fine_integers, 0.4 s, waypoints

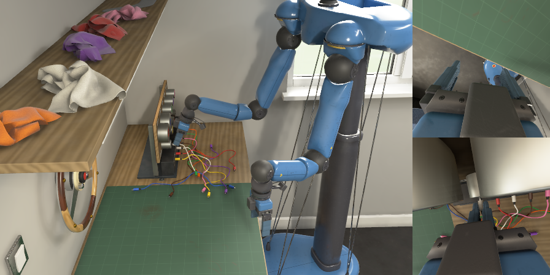R 610 -274 995, 38 -10 -92, -26 -97 0, 11. L 439 386 982, 0 0 -100, 0 -100 0, 94. Base. Camera 888 1444 1958, -21 -85 -48, -97 26 -3
61025,-27448,99470,30038,-3986,6138,1065,43885,38647,98182,31415,0,-2,9400,0,0,0

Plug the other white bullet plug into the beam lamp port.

62689,-27928,99507,30031,-3976,6164,0,43927,38638,98166,31415,0,-4,9400,28,30,3
